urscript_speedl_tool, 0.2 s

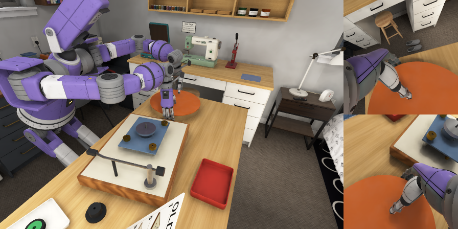R 27 516 797, 26 88 40, -13 45 -89, 86, tips 15 -6 125, 21 99 125, 3 91 126, -12 100 121. L 69 517 1020, 5 89 -46, -15 -45 -88, 86, tips 15 5 125, 21 -99 125, 4 -92 126, -12 -100 122. Base. Camera 1423, 2 56 83, 100 -3 0

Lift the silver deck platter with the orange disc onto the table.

speedl(in_tool([0.010, -0.017, -0.052, 0.00, 0.00, 0.00]), a=5) # right
rq_move(18) # right
set_thumb([0.000, 0.000, 0.000]) # right
set_index([0.000, 0.000, 0.000]) # right
set_middle([0.004, 0.027, 0.000]) # right
set_ring([0.000, 0.000, 0.000]) # right
speedl(in_tool([0.006, 0.018, -0.054, 0.00, 0.00, 0.00]), a=5) # left
rq_move(16) # left
set_thumb([0.000, 0.000, 0.000]) # left
set_index([0.000, 0.000, 0.000]) # left
set_middle([0.000, -0.021, 0.000]) # left
set_ring([0.000, 0.000, 0.000]) # left
set_base([0.000, 0.000, 0.00])
